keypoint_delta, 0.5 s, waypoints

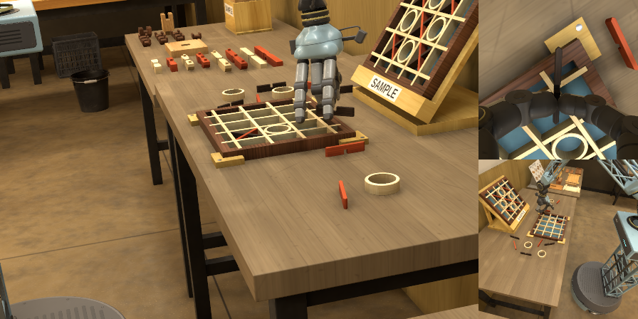R 157 434 1520, 9 99 -12, -39 -8 -92, 0, tips 0 -14 158, 30 110 169, 0 9 160, -30 109 169. Camera 508, -3 34 94, 100 9 0

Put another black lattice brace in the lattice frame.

R447520539493500497487500500t500502498i500500500m500496498r500500500
